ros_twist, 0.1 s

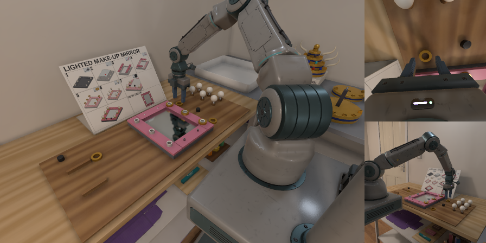R 589 -250 49, 0 0 -100, -99 11 0, 53. Base. Camera 19 410 534, 52 -62 -59, -77 -64 0

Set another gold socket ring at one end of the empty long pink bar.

twist: {linear: {x: -0.001, y: -0.001, z: -0.075}, angular: {x: -0.04, y: -0.02, z: 0.04}}
gripper: {position: 0.053}
cmd_vel: {linear: {x: 0.000, y: 0.000}, angular: {z: 0.00}}
